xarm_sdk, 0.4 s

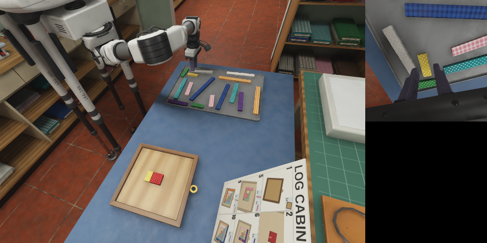R 505 305 67, 0 -1 -100, 16 -99 1, 28. Base. Camera 958 -429 638, -40 50 -77, 84 54 -9
arm.set_servo_cartesian([505.0, 305.1, 67.3, 179.6, 0.3, 9.1])
arm.set_gripper_position(218)
base.move(0.0, 0.0, 0.0)

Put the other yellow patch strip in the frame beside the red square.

arm.set_servo_cartesian([503.7, 307.7, 65.0, 180.0, 0.2, 8.9])
base.move(0.0, -0.1, 0.0)
